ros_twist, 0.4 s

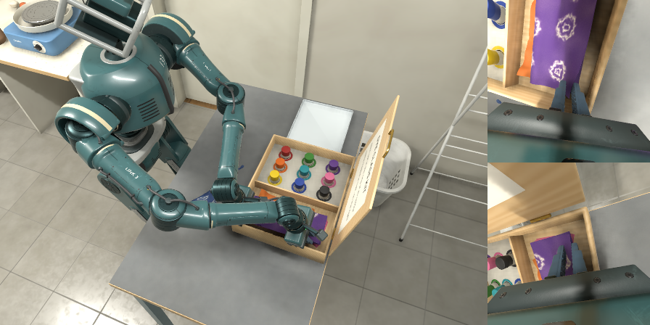R 665 -136 57, 32 23 -92, 0 -97 -24, 13. L 468 -136 56, 21 24 -95, 0 -97 -24, 13. Base. Camera 722 -656 1091, -27 55 -79, 92 39 -5

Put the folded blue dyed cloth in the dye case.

right_twist: {linear: {x: -0.003, y: 0.001, z: 0.107}, angular: {x: 0.00, y: 0.00, z: 0.00}}
right_gripper: {position: 0.013}
left_twist: {linear: {x: 0.000, y: 0.010, z: 0.101}, angular: {x: 0.00, y: 0.00, z: 0.00}}
left_gripper: {position: 0.013}
cmd_vel: {linear: {x: 0.000, y: 0.000}, angular: {z: 0.000}}
